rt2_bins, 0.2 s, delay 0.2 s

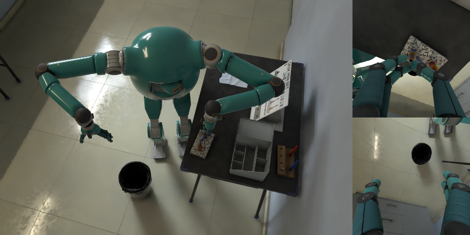R 335 -381 831, 0 0 -100, 0 100 0, 126, tips 0 -75 146, 12 74 147, -12 74 147. L 340 188 841, -11 -3 -99, 99 -2 -11, 1, tips 0 7 144, 12 -16 147, -12 -6 145. Base. Camera 1070 -5 2178, -52 3 -85, 9 100 -2

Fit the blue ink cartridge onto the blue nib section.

0 132 140 130 128 128 145 37 128 135 128 128 121 128 128 121 128 131 134 138 128 128 130 214 128 133 128 128 127 128 128 123 128 128 128 128
